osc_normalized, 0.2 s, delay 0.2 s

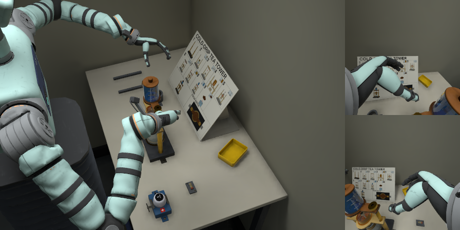R 417 -106 1125, 17 72 -67, 97 -23 0, 40, tips 13 3 104, 13 76 105, 5 36 62. L 483 172 1119, 14 -75 -65, -98 -18 0, 77, tips 13 5 104, 18 -84 105, 3 -84 105. Base. Camera 171 -863 2012, 22 63 -75, 94 -35 -1

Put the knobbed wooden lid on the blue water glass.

[-0.013, -0.277, -0.064, 0.012, 0.003, 0.028, -0.01, 0.000, 0.000, 0.000, 0.000, 0.000, 0.000, 0.000, 0.000, 0.000, 0.000, -0.002, 0.000, 0.000, 0.000, 0.000, -0.91, 0.000, 0.000, 0.000, 0.000, 0.000, 0.000, 0.000, 0.000, 0.000, 0.000, 0.000, 0.000]
